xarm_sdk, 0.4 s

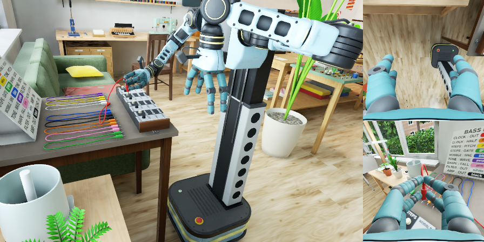R 449 -137 168, 80 58 -14, 57 -81 -11, 0, tips 19 -6 132, 19 7 132, -19 11 131, -19 -10 131. L 368 362 291, 0 0 -100, 0 -100 0, 112, tips 19 66 131, 19 -66 131, -19 -66 131, -19 66 131. Base. Camera 699 867 525, -42 -79 -46, -90 43 8
right.set_servo_cartesian([448.7, -136.6, 167.6, -141.8, -79.7, -2.5])
right.set_gripper_position(0)
right.move_thumb(18.6, -6.4, 132.0)
right.move_index(18.6, 7.0, 132.1)
right.move_middle(-18.6, 11.4, 131.2)
right.move_ring(-18.6, -10.0, 130.9)
left.set_servo_cartesian([367.9, 361.7, 290.9, 180.0, 0.2, 0.0])
left.set_gripper_position(850)
left.move_thumb(18.6, 66.1, 131.0)
left.move_index(18.6, -66.1, 131.0)
left.move_middle(-18.6, -66.1, 131.0)
left.move_ring(-18.6, 66.1, 131.0)
base.move(0.0, 0.0, 0.0)

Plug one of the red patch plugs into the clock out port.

right.set_servo_cartesian([411.9, -77.3, 167.6, -226.0, -89.9, 59.7])
right.set_gripper_position(1)
right.move_thumb(18.5, 16.6, 118.5)
right.move_index(18.6, -25.7, 110.1)
right.move_middle(-18.6, -20.2, 112.1)
right.move_ring(-18.6, 21.0, 112.0)
left.set_servo_cartesian([367.8, 361.8, 291.1, 180.0, 0.1, 0.0])
base.move(-0.1, -0.1, 0.0)
